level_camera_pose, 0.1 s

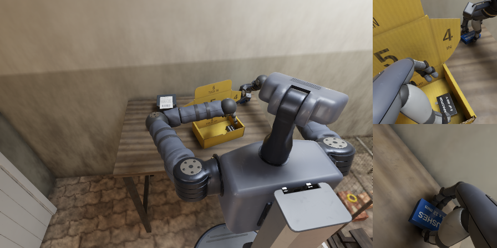R 340 857 1129, -2 100 4, -41 -4 91, 41, tips 15 17 124, 23 73 125, 6 74 125, -10 40 62, -21 40 55. L 209 757 841, 37 92 12, 32 0 -95, 70, tips 15 -4 124, 24 -89 125, 6 -89 125, -10 -40 66, -21 -39 60. Base. Camera 873, -3 69 73, 100 4 0
R585714532498600504459496591041t500500500i500500500m500500500r500500500l500500500 L552689460537592512532500405070t500500500i500500500m500500500r500500500l500500500 B500500500

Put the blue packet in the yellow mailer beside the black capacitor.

R585714532498600504459496591026t501511498i499494499m500495498r500501497l501500499 L552689460537592512532500405071t500501500i500498500m500498500
